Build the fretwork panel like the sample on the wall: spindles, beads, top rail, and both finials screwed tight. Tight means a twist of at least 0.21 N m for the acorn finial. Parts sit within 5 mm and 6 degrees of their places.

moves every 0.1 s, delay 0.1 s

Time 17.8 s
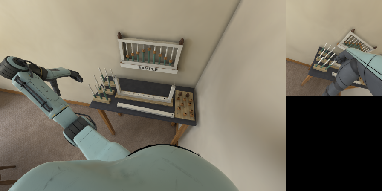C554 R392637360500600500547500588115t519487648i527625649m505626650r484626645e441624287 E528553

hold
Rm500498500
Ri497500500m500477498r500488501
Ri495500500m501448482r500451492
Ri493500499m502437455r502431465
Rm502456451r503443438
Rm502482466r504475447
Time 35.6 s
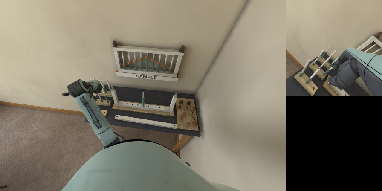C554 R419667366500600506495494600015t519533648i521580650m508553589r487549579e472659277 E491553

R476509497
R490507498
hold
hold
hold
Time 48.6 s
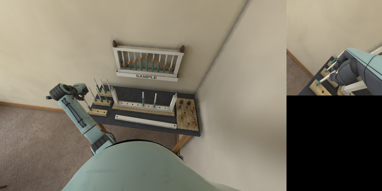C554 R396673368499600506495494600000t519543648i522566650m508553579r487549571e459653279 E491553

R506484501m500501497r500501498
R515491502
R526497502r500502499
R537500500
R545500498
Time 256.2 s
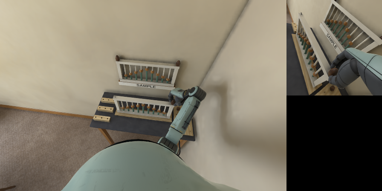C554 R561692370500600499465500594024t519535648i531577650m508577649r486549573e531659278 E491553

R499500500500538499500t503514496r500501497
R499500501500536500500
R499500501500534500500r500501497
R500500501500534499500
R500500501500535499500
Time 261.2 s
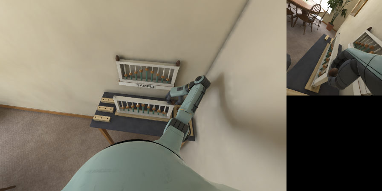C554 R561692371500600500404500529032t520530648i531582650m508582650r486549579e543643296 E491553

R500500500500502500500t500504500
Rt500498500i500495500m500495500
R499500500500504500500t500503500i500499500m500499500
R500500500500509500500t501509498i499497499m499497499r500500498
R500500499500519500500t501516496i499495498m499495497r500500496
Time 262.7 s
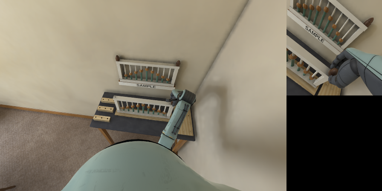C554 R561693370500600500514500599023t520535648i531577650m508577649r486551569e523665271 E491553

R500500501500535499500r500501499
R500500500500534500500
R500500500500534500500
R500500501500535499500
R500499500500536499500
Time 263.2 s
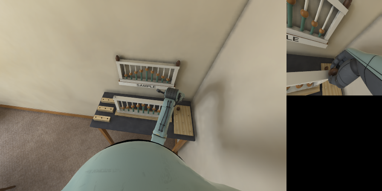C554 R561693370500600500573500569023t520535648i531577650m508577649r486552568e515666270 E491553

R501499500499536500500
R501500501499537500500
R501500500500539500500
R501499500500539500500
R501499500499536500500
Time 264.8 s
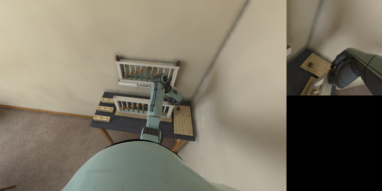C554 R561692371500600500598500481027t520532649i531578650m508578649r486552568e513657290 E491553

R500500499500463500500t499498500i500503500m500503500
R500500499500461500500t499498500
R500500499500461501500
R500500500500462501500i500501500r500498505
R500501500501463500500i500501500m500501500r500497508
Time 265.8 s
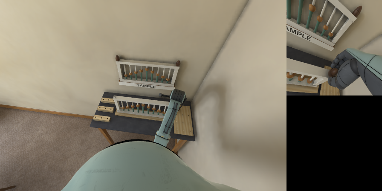C554 R561692371501600500539500592033t519530649i531582650m508582650r486548578e518666269 E491553

R500500501501464501500
R500500500501463501500
R500499500500462501500
R500499500500461501500
R500499501500459501500
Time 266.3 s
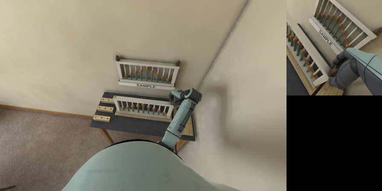C554 R561692371501600500471500596033t519530649i531582650m508582650r486549579e528661275 E491553

R500500501500458500500
R500499500499457500500
R500499500499461501500
R499498500499467501500
R499499500500478501500
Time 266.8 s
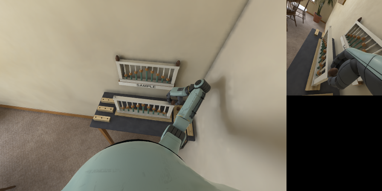C554 R561692371501600500412501547033t519530649i531582650m508582650r486549579e541648291 E491553

hold
hold
Rt500501500
Rt500505500i500496500m500497500
R500500500499502500500t500506500i500495500m500496500
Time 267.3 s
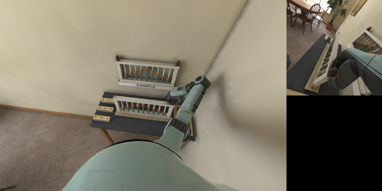C554 R561692371500600500404500530033t519530649i531582650m508582650r486549579e543643296 E491553

Rt500505500i500495500m500496500
R499500500500502500500t500499500i500499500m500496500
R499500500500506500500m500499500
R500500500500512500500t501508498i499496499m500499499
R500500500500523500500t502515496i499494498m500497498r500500497
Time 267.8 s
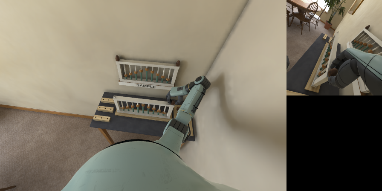C554 R561692371500600500406500535027t519531649i531578650m508578650r486549579e543644295 E491553

R500500500500534500500t502519496i499492498m500494498
R499500499501539500500t502517496r500500496
R499500500501541499500i499492498r500500497
R499500500500541499500t503515496r500500497
R499500501500539500500r500501497
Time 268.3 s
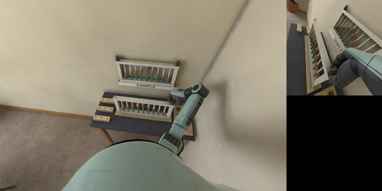C554 R561692371500600500445500583023t518535649i531578650m508577649r486549575e534657281 E491553

R499500501500538500500
R499500501501537499500t504516496r500501497
R499500501501536499500
R499500501500535499500r500501497
R499500501499534499500
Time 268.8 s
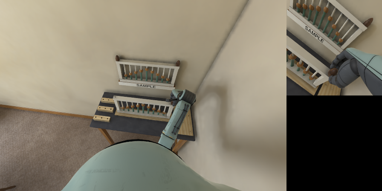C554 R561692371500600500515500599023t518535649i531577650m508577649r486550570e521665270 E491553

R499500502500535499500
R500500502500535499500t504516496i498492498r500501499
R500500501500535500500
R500500502499535500500
R500500502499535499500
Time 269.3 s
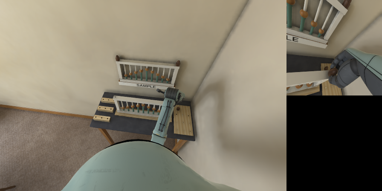C554 R561692371499600501573500568023t518535649i531577650m508577649r486551568e515666271 E491553

R500500502499537499500
R500500502499539500500
R500500502499539500500
R501500502499537499500
R501500501499534499500t506516496
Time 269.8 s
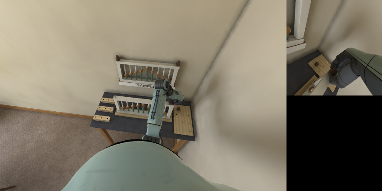C554 R561692371499600501600500504023t518534649i531577650m508577649r486552568e513660284 E491553

R501499501499523500500
R501499501498510500500
hold
hold
R501500501500498501500t503511498i499495499m500497499
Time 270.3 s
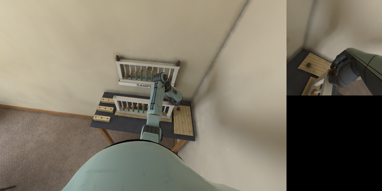C554 R560692371501600500595500469023t518534649i531577650m508576649r486552568e514655294 E491553

R501500501500496501500t501503500i500499500m500499500
R501500501499493500500t500499500i500501500m500501500
R501500501499487500500
R501500501499477500500t500500499i500501500m500501500
R500501500500468500500t500500499m500501500
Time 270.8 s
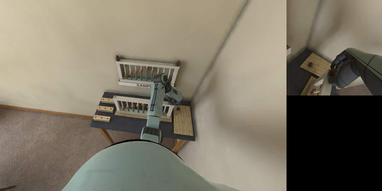C554 R561692371500600500598500481027t518532649i531578650m508578650r486552568e513657291 E491553

R500500499500463500500t500497500i500504500m500504500
R500500499500461500500m500504500
R500500499500461500500m500502500
R500501500500462500500r500498504
R500501500501464500500t501501500r500497507
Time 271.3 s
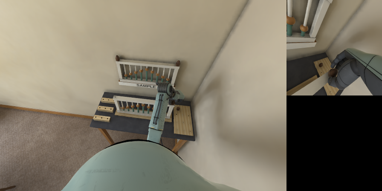C554 R561692371500600499588500547034t518529649i531582650m508582650r486552568e514664276 E491553

R500500500501465500500r500497508
R500500499500465500500r500499507
R500500500500464501500
R500501500500464501500r500500503
R500501500500465501500
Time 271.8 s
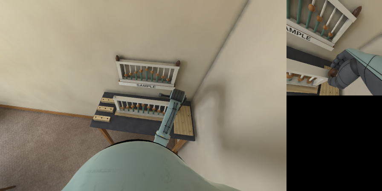C554 R561692371501600500539500592033t519530649i531582650m508582650r486548578e518666269 E491553

R500500500500465501500r500500501
R500500500500463501500
R500500500500462501500
R500500500500461501500
R500500500499459501500
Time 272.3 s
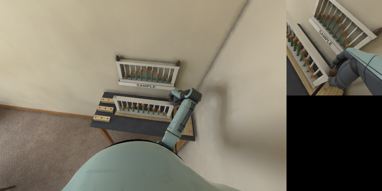C554 R561692371501600500471500596033t519530649i531582650m508582650r486548580e528662275 E491553

R500500500499458500500
R500500500499457501500
R500499500499461501500
R500498500500467501500
R499499500500478501500
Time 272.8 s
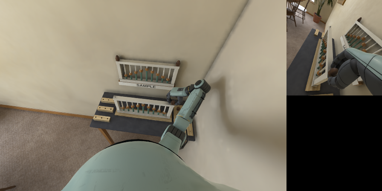C554 R561693371501600500412500548033t519530649i531582650m508582650r486548580e541648291 E491553

R499499500499491500500
hold
hold
Rt500502500i500498500
R500500500500501500500t500505500i500495500m500496500
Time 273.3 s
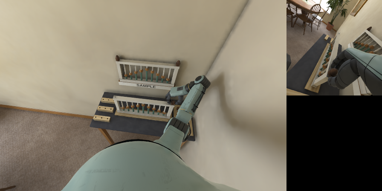C554 R561692371500600500404500529033t519530649i531582650m508582650r486548580e543643296 E491553

R500500500500502500500t500506500i500493500m500495500
R500500500500502500500t500501499i500493499m500495500
R500500500500502500500t500500499i500498499m500495500
R500500500500506500500t501506499i499496499m500499500
R500500500500512500500t501513498i499494499m500498499r500501497
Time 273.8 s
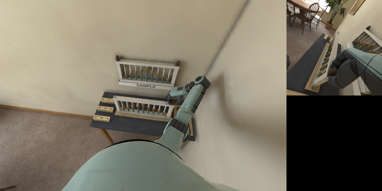C554 R561692371500600500405500532026t519532649i531577650m508577650r486548580e543644296 E491553

R500500499500523500500t502518496i499492498m500495497r500500496
R500500500500534500500t502518495i499491497
R499500500501540500500i498490497m499493497r500500497
R499500500501541500500r500500497
R499500500500540500500t503517496r500500497
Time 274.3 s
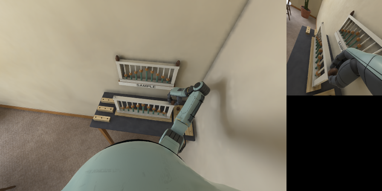C554 R561692371500600500432500574023t519534649i532576650m508577649r486548575e536655284 E491553

R499500501500538499500r500501497
R500500501500537499500r500501497
R500500500501537499500
R500500500501536499500r500501497
R500500501500535500500
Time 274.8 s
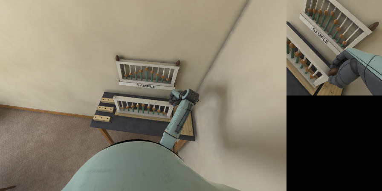C554 R561692371500600500500500600023t519534649i531576650m507576649r486549571e524664272 E491553

R500500501500534500500
R500500501500534499500r500502499
R500500501500535499500
R500500501500535499500
R500500501499535500500
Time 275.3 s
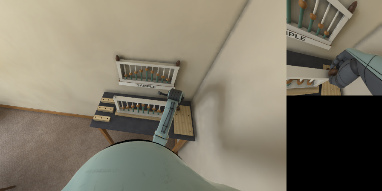C554 R561692371500600501562500579023t517534649i531576650m507576649r486552568e516666269 E491553

R501500501499536500500t507517496
R501500501499537500500
R500500501499538500500t510517496
R500500501499540499500
R499499502499539499500t512517496i498490497m500496499
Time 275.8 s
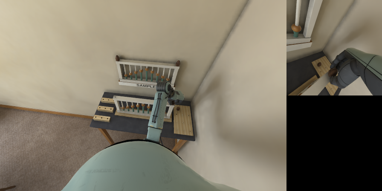C554 R561693371499600501598500521021t513535648i531576650m507575649r486552568e513662280 E491553

R500499503499535500500
R500500502499525500500t514517496
R500499501499511500500
R501499501499503501500
hold
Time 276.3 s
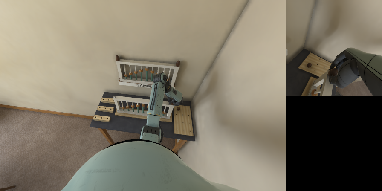C554 R561693370501600501595499470022t517534649i531575650m507576650r486552568e514655293 E491553

Rt510517496i498491498
Rt505508498i499496499m500497499
R501499501499499500500t499500500i500500499m500501500
R500499501499495500500t500499500i500501500
R500499501500490501500i500501500m500501500
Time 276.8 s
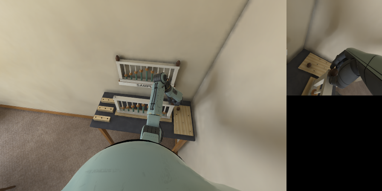C554 R561693371501600500596499472025t516532649i531576650m507577650r486552568e514655293 E491553

R500500500500481501500t501500500i500501500m500501500
R500500499500471500500t501499500i500501500m500501500
R500500499500465500500t501496500i500505500m500505500r500499501
R500501499500462500500t502497500r500498505
R500501499500462500500t502499500r500497508
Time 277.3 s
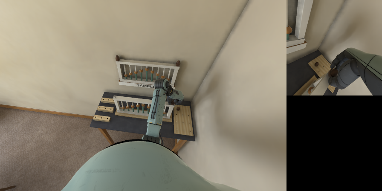C554 R561692371500600500598500520032t517529649i531580650m507581650r486551568e513661283 E491553

R500501500500463500500t502501500i499501500m501500500r500497508
R500500500500465500500r500499506
R500500500500470500500
R500501500501477501500r500500502
R500500500501488501500
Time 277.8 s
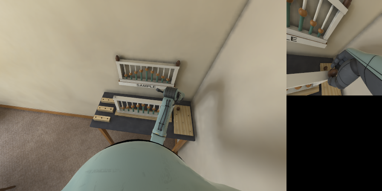C554 R561692371501600500566500575034t519529649i530582650m508582650r486549579e515666271 E491553

Rr500500501
R499501500500500500500
R499501500
hold
Rt500503500i500499500m500499500
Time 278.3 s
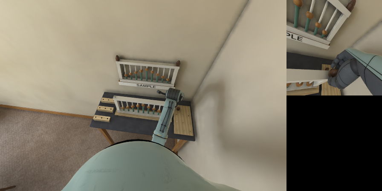C554 R561693371500600500561500579034t519529649i530582650m508582650r486548580e516666270 E491553

Rt500506500i500495500m500496500
R500500500500502500500t500507500i500494500m500495500
Rt500501500i500494500m500495500
R500500500t500500499i500494500m500495500
Rt501512497i500496498m500496498r500500499
Rt502525493i499491497m499492496r500500497
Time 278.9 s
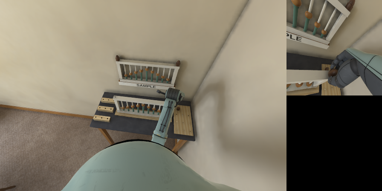C554 R561692371500600500563499578026t519531649i531576651m508577650r486548580e516666270 E491553

R500500499500501500500t504535488i498487495m499487494r500500496
R500499500500503500500t504535488i497486495r500500496
R501499501500507500500t504533488i497485495m499486494r500500497
R501499501500511500500r500500497
R501499501500513500500r500501497
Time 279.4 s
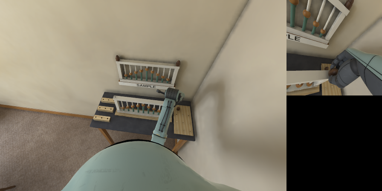C554 R561693371500600500567500574022t518535649i531575650m508576649r486549575e515666270 E491553

R501499500500514500500m500486494r500501497
R502499500500514500500r500501497
R502499500500514500500
R502499500500515500500t511532489r500501497
R502499500500515499500
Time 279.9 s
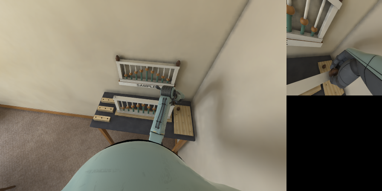C554 R560693371500600500583500556021t513536648i531574650m508577650r486550570e514665273 E491553

R502498499499515499500t513532488r500501498
R502498499499515500500
R502499499500513500500t515532488m499484493r500501500
R502498499500510500500
R502498499500507500500
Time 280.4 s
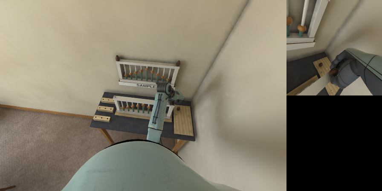C554 R560693371500600500594500534020t512536648i532574649m508577650r486551567e513664277 E491553

Rt517532489i496486495
R502498499499502499500
hold
R502498498t516533488
R502498498500505500500
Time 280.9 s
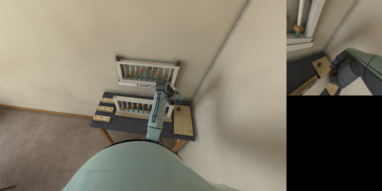C554 R560693371500600500596500529020t514536648i531573649m507577650r486552568e513663278 E491553

R502498498500511500500
R502498498500514500500
R502498498499514500500t517533488
R502498498499510500500
R502498499500505500500
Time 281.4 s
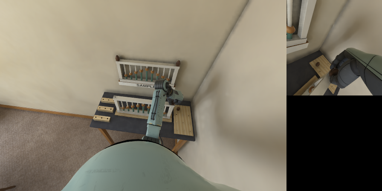C554 R560693371500600500599500514021t515536648i531574650m507577650r486552568e513661282 E491553

Rt518533487i497484494
hold
R501498500t514530490i497485495m500487495
Rt507514497i498493498m500494498
Rt499500500i499500500m499500500
Rt500499500i500501500m500501500
hold
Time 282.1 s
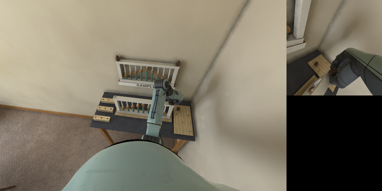C554 R561693371500600500599500510024t515533649i531576650m507577650r486552568e513661283 E491553

Rt501500500i500501500m500501500
Rt501500500i500502500m500502500
Rt502495499i500505499m500506499r500499502
Rt504495500i500505500m501506500r500498506
Rt504497500m501503500r500497508
Rt502500500r500498508
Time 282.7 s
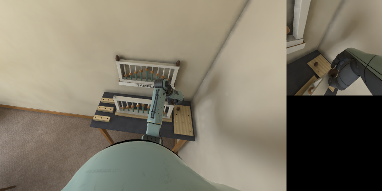C554 R561692371500600500600500509036t518528649i531582650m508583650r486550572e513661283 E491553

Rt501502500
Rr500500503
Rr500500502
hold
Rt500499500i500501500
R500493500500495500500t500496500i500504500m500504500
R500483500500489500500t500495500i500505500m500505500
